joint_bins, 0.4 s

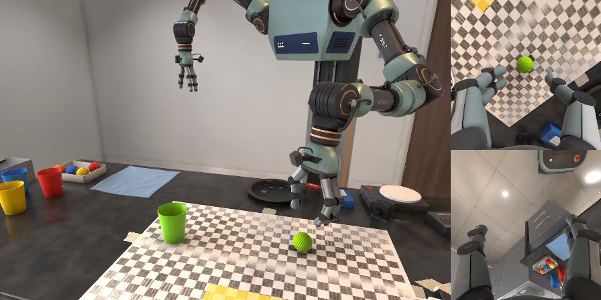R joints -31 137 121 115 -40 -57, 411 -361 283, 0 0 -100, 0 100 0, 126, tips 0 -75 146, 12 74 147, -12 74 147. L joints 5 41 89 41 -84 89, 478 472 95, 17 0 -98, 0 -100 0, 63, tips 0 40 145, 12 -39 146, -12 -39 146. Torso joints 765. Camera 901 865 406, -46 -83 -30, -87 49 0

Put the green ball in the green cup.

128 128 128 128 128 128 255 128 128 128 128 128 128 128 128 128 138 106 92 108 148 107 107 128 123 128 128 132 128 128 132 128 128
